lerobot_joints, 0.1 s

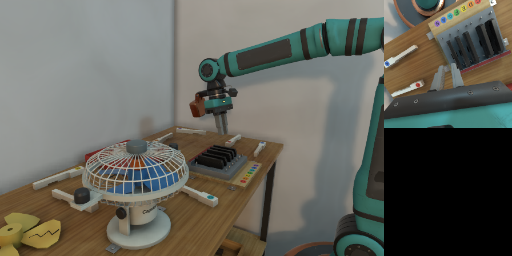R joints 14 -5 111 2 88 8, 528 -113 109, -24 9 -97, 39 92 -1, 17. Camera 344 803 373, 30 -91 -27, -95 -32 2
{"j1.pos": 14.4, "j2.pos": -4.8, "j3.pos": 111.0, "j4.pos": 1.8, "j5.pos": 88.3, "j6.pos": 8.2, "grip.pos": 16}

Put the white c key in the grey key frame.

{"j1.pos": 19.9, "j2.pos": -5.3, "j3.pos": 111.5, "j4.pos": 3.7, "j5.pos": 84.4, "j6.pos": 20.3, "grip.pos": 35}
